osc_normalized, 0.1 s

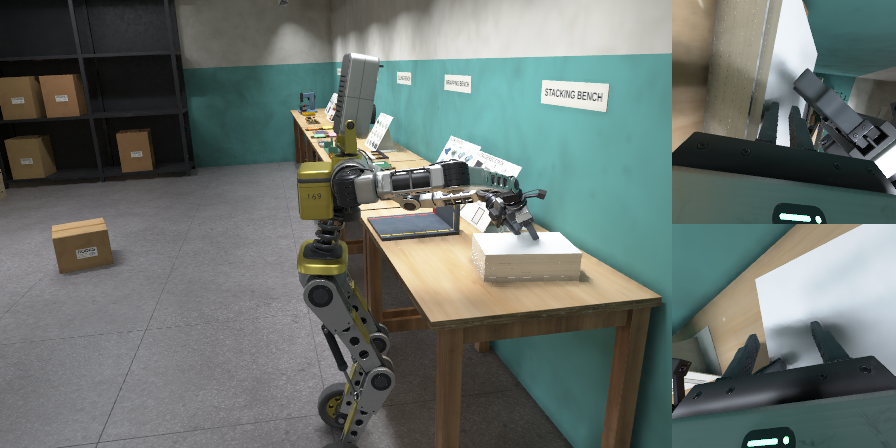R 659 -15 125, 53 28 -80, -2 -94 -33, 72. L 619 12 114, 33 -83 -45, -2 -48 88, 16. Base. Camera 53 -1713 700, -3 95 -30, 100 2 -4

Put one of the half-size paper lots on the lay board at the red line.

[0.000, 0.000, 0.000, 0.000, 0.000, 0.000, -0.22, 0.000, 0.000, 0.000, 0.000, 0.000, 0.000, 1.00, 0.000, 0.000, 0.000]
